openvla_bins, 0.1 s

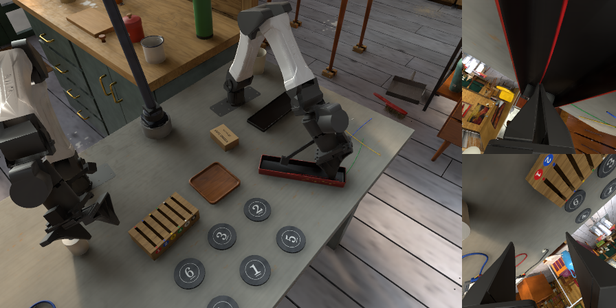R -292 166 735, 47 81 35, 88 -45 -15, 75. L 291 62 947, 59 75 30, 27 -53 81, 1. Camera 771, -2 -67 -74

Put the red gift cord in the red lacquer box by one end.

128 128 128 128 128 128 255 129 128 126 127 129 127 42
